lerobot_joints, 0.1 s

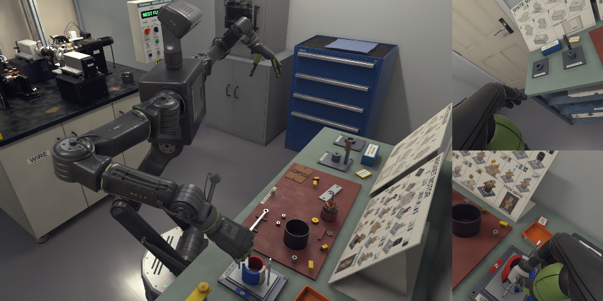R joints 82 116 -95 112 96 -37 12, 325 -523 112, 10 24 -96, 96 -28 3, 0, tips 16 38 124, 17 56 126, 7 44 64, -10 43 57, -22 41 52. L joints 83 82 -40 136 91 -98 52, 332 302 306, 0 0 -100, -100 0 0, 96, tips 15 12 123, 21 -106 124, 4 -106 125, -13 -107 122, -28 -104 102. Torso joints 435. Base. Camera 376 -1083 775, -13 84 -53, 99 15 -1
{"right_j1.pos": 82.4, "right_j2.pos": 116.4, "right_j3.pos": -95.3, "right_j4.pos": 111.9, "right_j5.pos": 96.0, "right_j6.pos": -36.6, "right_j7.pos": 12.3, "right_grip.pos": 0, "right_thumb_x.pos": 15.7, "right_thumb_y.pos": 38.5, "right_thumb_z.pos": 124.4, "right_index_x.pos": 16.8, "right_index_y.pos": 55.9, "right_index_z.pos": 125.9, "right_middle_x.pos": 6.7, "right_middle_y.pos": 44.4, "right_middle_z.pos": 64.2, "right_ring_x.pos": -9.7, "right_ring_y.pos": 42.6, "right_ring_z.pos": 57.1, "right_little_x.pos": -21.8, "right_little_y.pos": 41.3, "right_little_z.pos": 52.0, "left_j1.pos": 82.6, "left_j2.pos": 82.5, "left_j3.pos": -39.9, "left_j4.pos": 136.4, "left_j5.pos": 90.7, "left_j6.pos": -98.0, "left_j7.pos": 51.6, "left_grip.pos": 100, "left_thumb_x.pos": 15.0, "left_thumb_y.pos": 12.0, "left_thumb_z.pos": 123.1, "left_index_x.pos": 21.1, "left_index_y.pos": -105.7, "left_index_z.pos": 124.2, "left_middle_x.pos": 4.0, "left_middle_y.pos": -106.2, "left_middle_z.pos": 125.3, "left_ring_x.pos": -12.6, "left_ring_y.pos": -106.9, "left_ring_z.pos": 121.5, "left_little_x.pos": -28.2, "left_little_y.pos": -104.4, "left_little_z.pos": 102.2, "t1.pos": 435.1, "forward.pos": 0.0, "left.pos": 0.0, "turn_left.pos": 0.0}

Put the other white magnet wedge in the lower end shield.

{"right_j1.pos": 82.5, "right_j2.pos": 116.4, "right_j3.pos": -96.7, "right_j4.pos": 112.0, "right_j5.pos": 95.7, "right_j6.pos": -34.5, "right_j7.pos": 11.2, "right_grip.pos": 0, "right_thumb_x.pos": 17.0, "right_thumb_y.pos": 46.7, "right_thumb_z.pos": 121.8, "right_index_x.pos": 17.4, "right_index_y.pos": 47.5, "right_index_z.pos": 122.7, "right_middle_x.pos": 6.6, "right_middle_y.pos": 44.4, "right_middle_z.pos": 64.0, "right_ring_x.pos": -9.8, "right_ring_y.pos": 42.8, "right_ring_z.pos": 57.0, "right_little_x.pos": -21.5, "right_little_y.pos": 41.4, "right_little_z.pos": 51.9, "left_j1.pos": 82.6, "left_j2.pos": 82.5, "left_j3.pos": -39.9, "left_j4.pos": 136.4, "left_j5.pos": 90.7, "left_j6.pos": -98.0, "left_j7.pos": 51.6, "left_grip.pos": 100, "left_thumb_x.pos": 15.0, "left_thumb_y.pos": 12.0, "left_thumb_z.pos": 123.1, "left_index_x.pos": 21.1, "left_index_y.pos": -105.6, "left_index_z.pos": 124.2, "left_middle_x.pos": 4.0, "left_middle_y.pos": -106.2, "left_middle_z.pos": 125.3, "left_ring_x.pos": -12.6, "left_ring_y.pos": -106.9, "left_ring_z.pos": 121.5, "left_little_x.pos": -28.2, "left_little_y.pos": -104.3, "left_little_z.pos": 102.2, "t1.pos": 435.1, "forward.pos": 0.1, "left.pos": 0.1, "turn_left.pos": 0.0}
